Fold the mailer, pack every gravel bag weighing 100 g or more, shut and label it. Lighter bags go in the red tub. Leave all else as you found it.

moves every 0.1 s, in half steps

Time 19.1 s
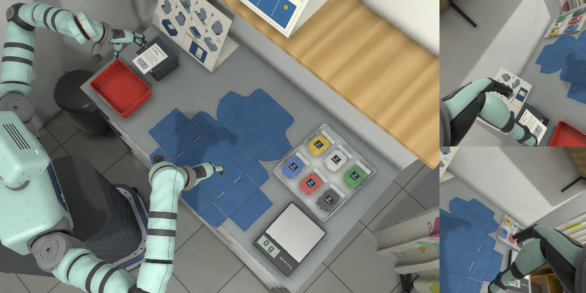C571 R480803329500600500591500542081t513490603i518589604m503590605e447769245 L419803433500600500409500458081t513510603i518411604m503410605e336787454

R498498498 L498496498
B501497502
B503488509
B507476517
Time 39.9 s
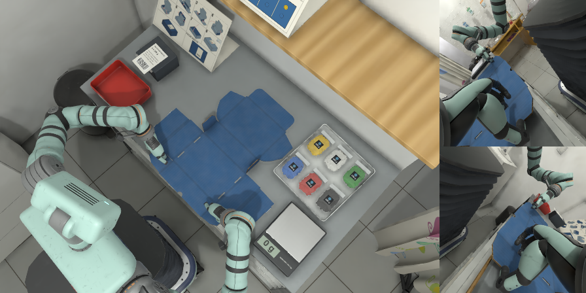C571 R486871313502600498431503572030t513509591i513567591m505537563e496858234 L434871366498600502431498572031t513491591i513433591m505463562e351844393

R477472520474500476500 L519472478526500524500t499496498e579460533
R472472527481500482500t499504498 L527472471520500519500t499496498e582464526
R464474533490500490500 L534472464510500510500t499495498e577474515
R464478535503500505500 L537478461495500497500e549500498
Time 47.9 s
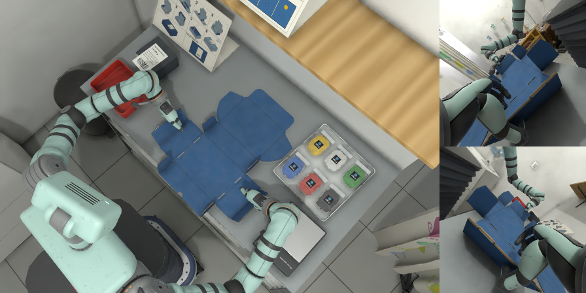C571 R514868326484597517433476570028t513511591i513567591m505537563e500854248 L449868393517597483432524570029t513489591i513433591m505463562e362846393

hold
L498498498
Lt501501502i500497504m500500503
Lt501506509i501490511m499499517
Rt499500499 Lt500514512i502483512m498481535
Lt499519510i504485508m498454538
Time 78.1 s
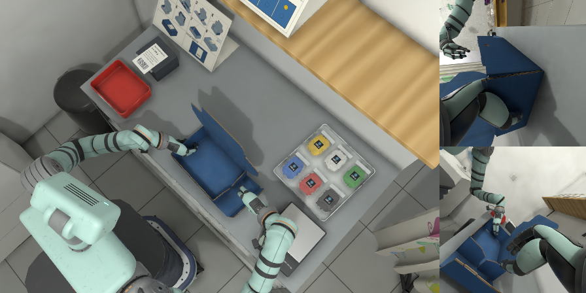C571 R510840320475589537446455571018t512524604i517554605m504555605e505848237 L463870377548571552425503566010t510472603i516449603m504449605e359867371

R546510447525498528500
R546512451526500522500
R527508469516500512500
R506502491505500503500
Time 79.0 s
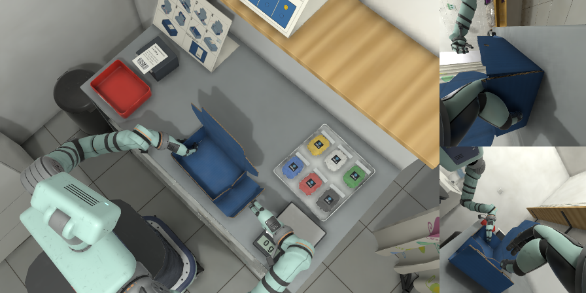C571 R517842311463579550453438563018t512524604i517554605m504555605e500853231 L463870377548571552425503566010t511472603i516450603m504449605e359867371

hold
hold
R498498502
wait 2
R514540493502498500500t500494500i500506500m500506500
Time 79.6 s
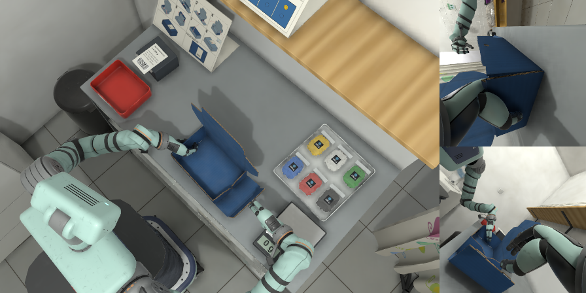C571 R517843312463579550453438563018t512524604i517554605m504555605e500853231 L463870377548571552425503566010t511472603i516450603m504449605e359867371

R525582489503498503500t500489500i500511500m500511500
R510588502502498502500
R488576518498500498500e470532524
R473552529
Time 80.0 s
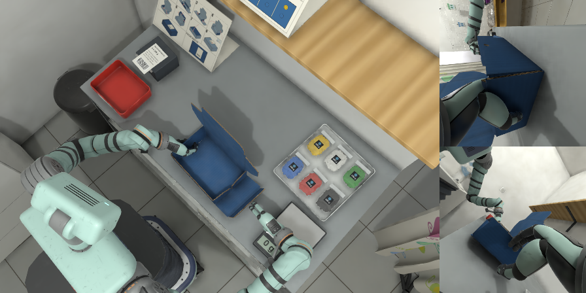C571 R518862313462578550453437562039t512514604i517565605m504565605e495859234 L463870377548571552425503566010t511472603i516450603m504450605e359867371

R466526536498500500500 Li501513495m500514492
R463502539500498500500
R463484539504498501500
R465476537505496503500
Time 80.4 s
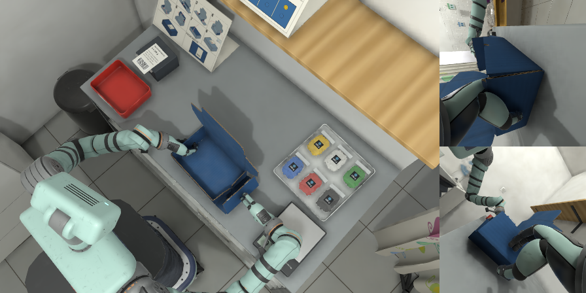C571 R511862321461577551453436560039t512513604i517564605m504565605e491863239 L463870377548571552424503565009t511472602i518450604m506450604e359867371

R465474537505492503500
R465478539506496499500 Lt509477491i499512495m498515492
R462482541510502494500i501502500
R462488541508504491500e470520532
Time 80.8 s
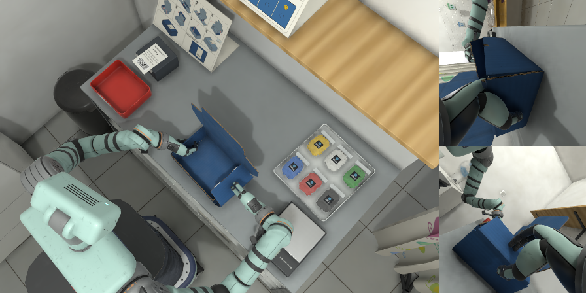C571 R503858330461574555450433556039t512513604i518565605m504565605e489864245 L463871377548571552425503566009t511472603i517451603m501450604e359867371

R462494541504508489500i501503500 Lt510477490m503512494
R465498539496508481500
R468502534487506473500i500501500
R479504520484506470500 Lt509477490m501513493
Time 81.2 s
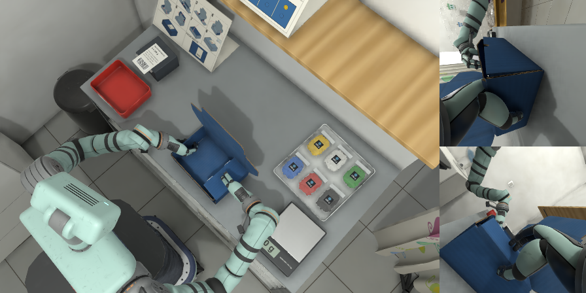C571 R497859338477582552443445562042t512512604i518567605m504566605e485867250 L463870377548571552425503566009t512472603i517450604m504450604e359867371

R490504508486506470500
R495506505486504470500i499499501
R495506505484504470500t501502501e507494508
R494506507486504470500t501502500i499498500
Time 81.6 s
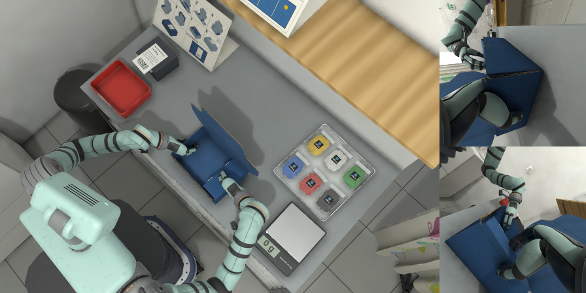C571 R497860339499591542436467569041t513512605i517567606m504566605e487865251 L463870377548571552424503565009t512472603i517451604m503450604e359867371

R494508507486504468500
R495510505486504468500i500498500
R495510505491504467500i500498500
R495514503495504466500
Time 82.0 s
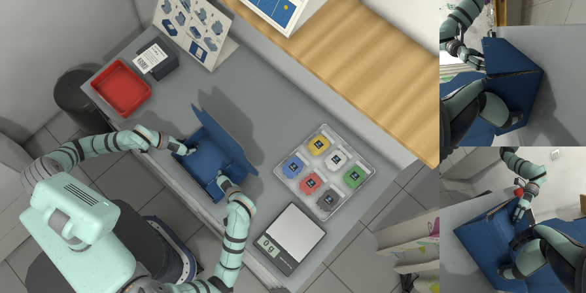C571 R496863340523591535432489573040t513513604i517566606m504566605e488864252 L463870377548571552424503565009t512472603i517451604m503450604e359867371

R495516503499504467500i501498500
R495518503505502468500
R496522501507500467500e459526491
R498522500509500467500e456528486
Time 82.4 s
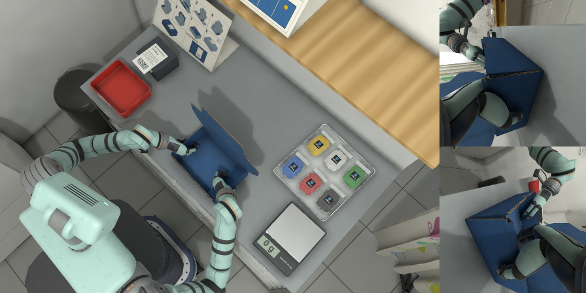C571 R497867340545581537433504574040t513513604i518565606m504566605e482868251 L463870377548571552424503565009t512472603i517451604m503450604e359867371

R498520500509500469500e461522483
R498512500504500480500i500500499
Rt500502501
R500506502502500498500
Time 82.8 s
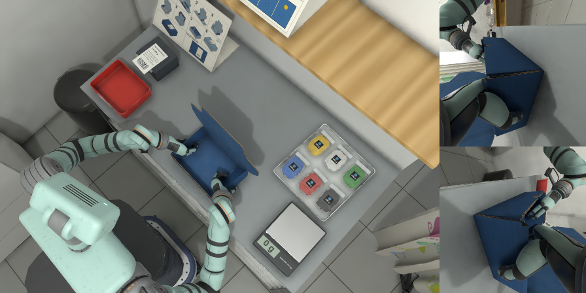C571 R497869340553575539433509573040t511513604i518566605m504566605e478871249 L463870377548571552424503565009t512472603i517451604m503450604e359867371

Rt502502501
hold
Rt502502500i500500501m500497500
R500506500504504499500m500495500
R500506500506504499500t502501500m500495500
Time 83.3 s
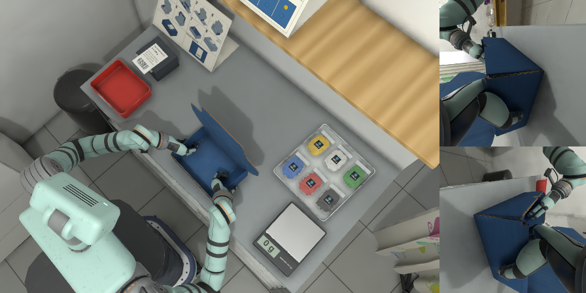C571 R497869340553575540433508574039t511513605i518567605m504563605e478871248 L463870377548571552424503565009t512472603i517451604m503450604e359867371

R502506500508504500500m500495500
R502506498508504500500m500495500
R502506498508504500500m500497500
R502504498508504500500t501513498i500492499m500497499
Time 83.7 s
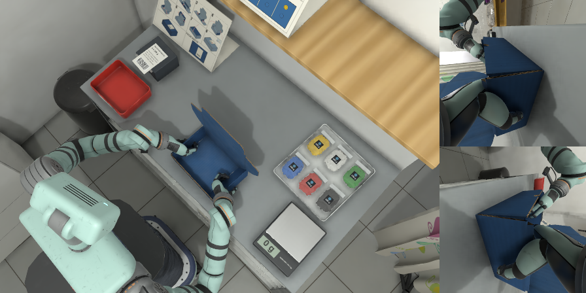C571 R497869340553574542434504575037t512513605i518566606m504559606e476872246 L463870377548571552424503565009t512472603i517451604m503450604e359867371

R502502498506506499500t502525493i499485497m500493497
R503502497506506501500t503532489i499479495m500490496
R503502497508504502500t502524491m500490496 Lt508478490
R500498498508504502500t503525491i500482495m500487496
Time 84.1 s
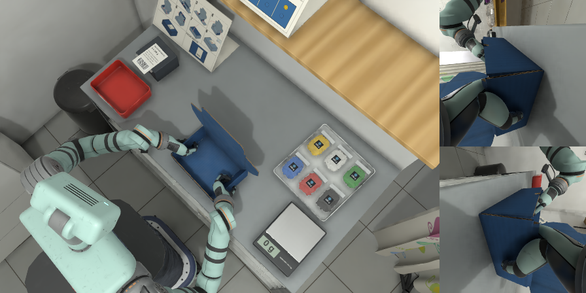C571 R498870339553572544436500577019t511525603i517558605m504555604e473873244 L463870377548571552424503565009t512472603i517451604m503450604e359867371

R500498498506504501500t504524491i500483494 L500504502498502500500
R503498497506502501500t504518494i500487496m500490497 L500502502497502497500
R503500497505502503500t504516495i499490497 L502502502495502497500
R505500497505504503500t504518494i499488496m501489496 L502502502495504497500
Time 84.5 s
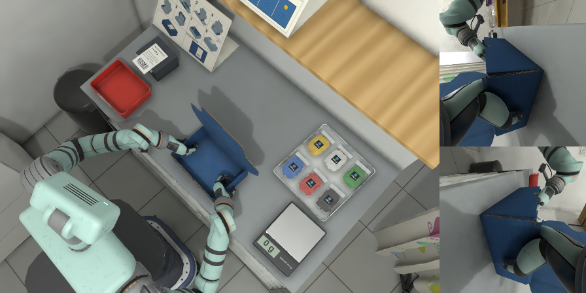C571 R498870339553571546438496578017t511526603i518556605m503554605e471874243 L463870378549571551425504566009t512471602i517451604m503450604e359866371

R505500495505504503500t504521492i499486495m501488495 L502502502497504495500
R505500495504502501500t505524490i499484494m501487494 L502502502497504495500
R503500497502502500500t505522491 Lt507479491
Rt506524490i499482493m500484493
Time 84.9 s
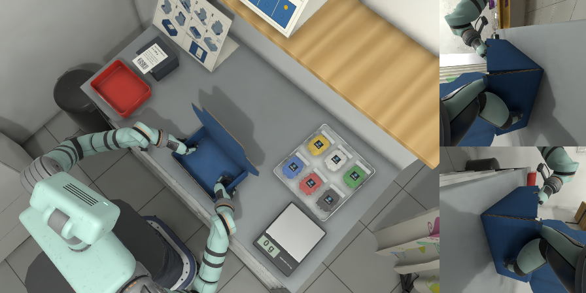C571 R499870338553571547439493579014t510528602i517556604m504555605e470874242 L463870378551571548427507568008t512471602i517451604m503450604e358866372

R502498498
R502498498502500500500
L500502500
hold
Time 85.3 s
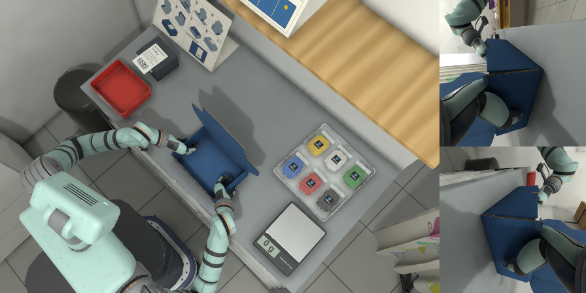C571 R499870338553571547439492579014t510528603i517555604m503554605e470874241 L463870378551571548427507568008t512471602i518451604m503450604e358866372

Rt506521492i500485495m501488495 Lt506481493i500510496m501512494
R502502498t506517494i500488496m501489496 L500506500t506486495i500507497m501510494
R502508498t505514496i500490497 L500510500498502498500t505489497i500505498m500510495
R500512498t505512497i500491498 L500514500t505490498i499504499
R502516498t506510497i500492498 L500518502t505491498i499503499
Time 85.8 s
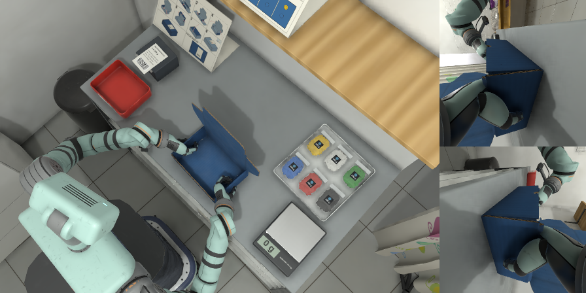C571 R499871338553570547440492579014t509528603i518554604m504553605e470874241 L463871377551571548427507568009t512473603i518451604m503451604e358866372

R502520498t506509497i500493498 L500520502t502489496m501504499
R502522498t504511497m500494498e487506493 L499524504t502489496i500502499m501503499
R504526499502498500500t504510497i500496499e486508491 L499526504499504496500t503490497
R504528499e487506485 L501530504t504491497
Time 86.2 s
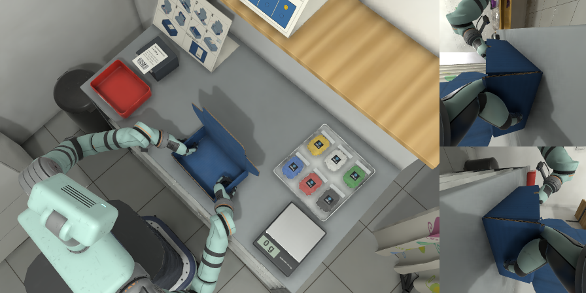C571 R499871338552572546441492580012t508527603i518552604m503552605e469875242 L463871377550573546426507567008t509472603i517452603m503451604e358865372

R503500503500500500500 L503500503500500500500
Li499500500
Rt505511497i500496499m500494498 Lt504490498i500502500m500504500
Rm500495499 L498500498m500504500
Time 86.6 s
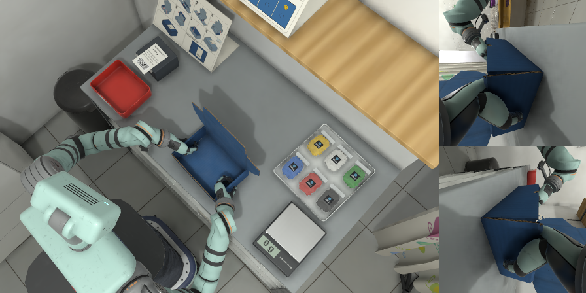C571 R499871338552573545441493580012t509527603i518551604m503551605e470875243 L463871378548574547426506567007t511472603i517453603m503452604e359865373

Lt502489497
R500502500 Lt502488496i500503499m500505498
Rt504512497 Lt503487496
Rt505521492i499491496m501492496 L500502500501502496500t504478492i499508497m501508497
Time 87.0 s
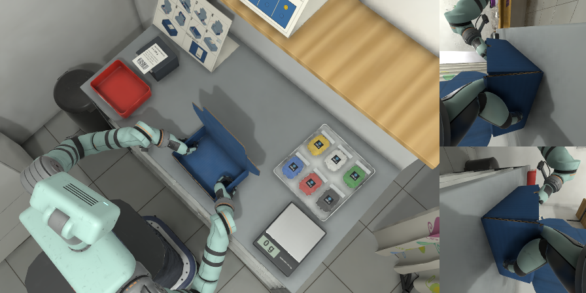C571 R499871339552572545441493580011t509527603i518551604m503551605e470875242 L463871378549574547426506567006t510472603i517454603m503453604e359865373

R500502498505498497500t506528487i499486494m501489495 L500502502502504492500t505472487i499512495m501510496
R501502496507496497500 L498502502504504491500t505471486m501510495
R501502496507496497500t506528487m500489495 L497502503504504491500t505471486i500511495m500511495
R502502498
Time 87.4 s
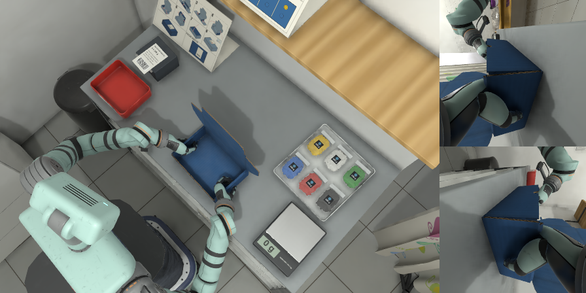C571 R499871338553571547440492580008t509529603i518549603m504550605e470875241 L463871378551572548426508567004t511471603i517455603m504454605e358866372

L499506504502504492500t504471486i500512494m500511494
hold
hold
hold
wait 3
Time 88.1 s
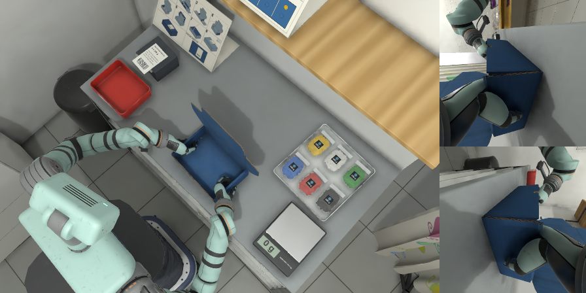C571 R499871338553571546441492580007t509529603i518549603m504550605e469875242 L463871377551572548426508567004t510471604i514456603m503454605e358866372

R502508498 L499510504
R502516498 L499516504
R502522498 L499522504t507471486i502512494m501511495
R502526498 L499528504
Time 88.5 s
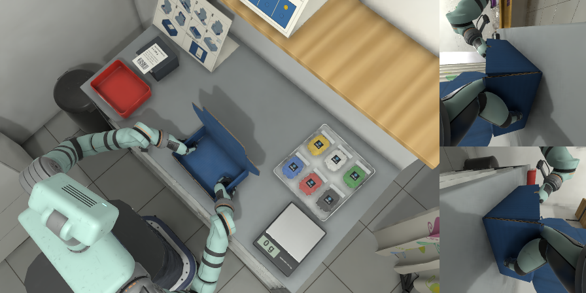C571 R499871338553572545441492581007t508529603i518548603m504549605e469874242 L463871377550572547426508567004t510471604i514456603m503454605e358866372

R502530498 L499532506
R502534498 L499536506
R503500503500500500500i499491496 L503500503500500500500
hold
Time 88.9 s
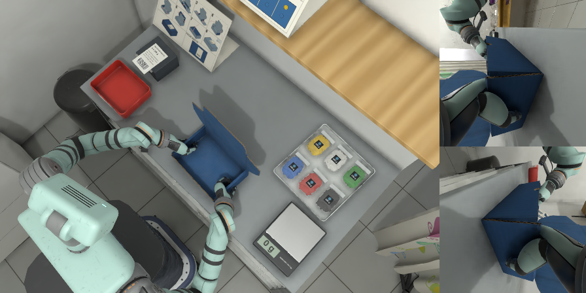C571 R499872338552575540444495583003t507531602i517546602m504548604e471874244 L463871378545576547424505565004t509471603i514455603m504454606e360865373

hold
hold
hold
R496500499507494497500t508525488 L498502500502504492500
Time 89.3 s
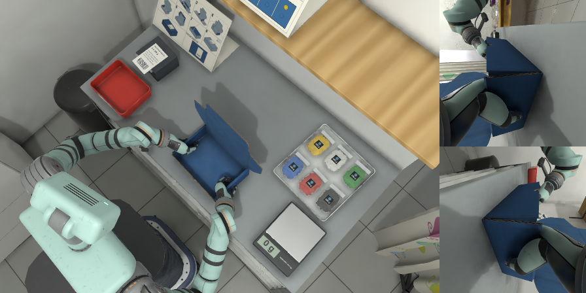C571 R500872338552574543443494582003t507530602i516545602m504547604e470874243 L464871378548574547425507566004t509471603i514455603m504454605e359865373

R497498497509492496500 L496500499504506491500
R497498497511492494500 L496500499504506491500t506471486m500511494
R497500497511492494500 L496502501504506491500
L498504502
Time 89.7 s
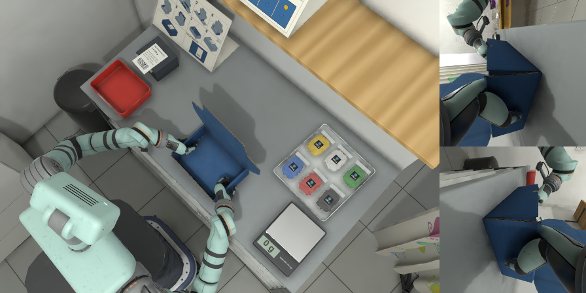C571 R499871338553570547440492580003t507530602i516545602m504547604e470874241 L463870378552570548427508568004t509471603i514455603m502454605e357865372

L499506504501504494500
L499506504
hold
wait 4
R498510500t506525488m500493497 L499512504
